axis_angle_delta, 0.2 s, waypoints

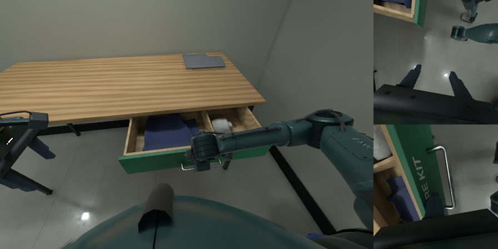R 399 -95 742, 41 0 -91, -91 0 -41, 0. L 316 309 924, 1 0 -100, -100 1 -1, 70. Base. Head -9 46. Camera 108 -12 1237, 69 -11 -72, -15 -99 0

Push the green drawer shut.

right position: 2.1 0.0 0.0; rotation: 0.09 -0.96 -0.27 2.0; gripper: 0.0
left position: 0.1 0.0 0.0
base: 0.0 0.0 0.0
head: 0.0 -0.2
